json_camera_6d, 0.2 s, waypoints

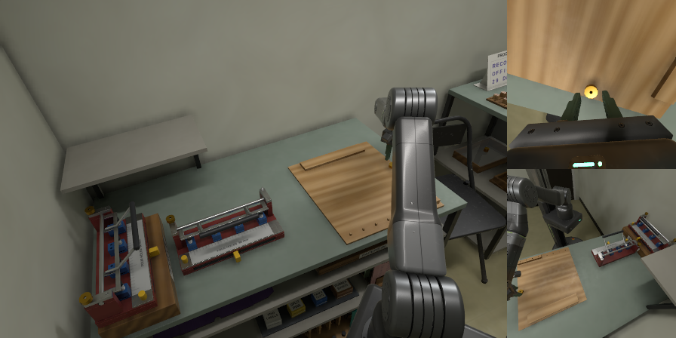R 540 -37 1233, 10 77 63, -70 -40 60, 40. Base. Camera 851, -10 -77 -63
{"arm": {"position": [0.540, -0.037, 1.233], "rotation": [-0.711, 0.497, -0.498, -0.697, -0.400, 0.595], "gripper": 0.040}, "base": [0.000, 0.000, 0.000]}

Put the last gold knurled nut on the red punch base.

{"arm": {"position": [0.541, -0.028, 1.239], "rotation": [-0.640, 0.532, -0.554, -0.762, -0.349, 0.545], "gripper": 0.040}, "base": [0.000, 0.000, 0.000]}
